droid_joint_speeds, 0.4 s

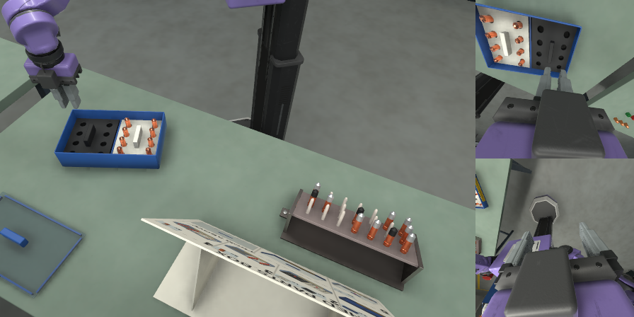R joints 170 40 55 88 34 -158 111, 354 -234 1441, 0 0 -100, 0 -100 0, 94. L joints 123 -13 -33 82 61 -67 55, 565 352 1004, -1 -2 -100, 96 -28 0, 18. Torso joints 833. Base. Camera 359 1046 1587, -19 -59 -79, -96 26 4

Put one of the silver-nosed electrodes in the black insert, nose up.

[0.00, -0.01, 0.00, 0.00, 0.00, 0.00, 0.00, 0.00, 0.32, 0.06, -0.12, 0.56, -0.09, 0.25, -0.56, 0.81, 0.000, 0.000, 0.000, 0.000]
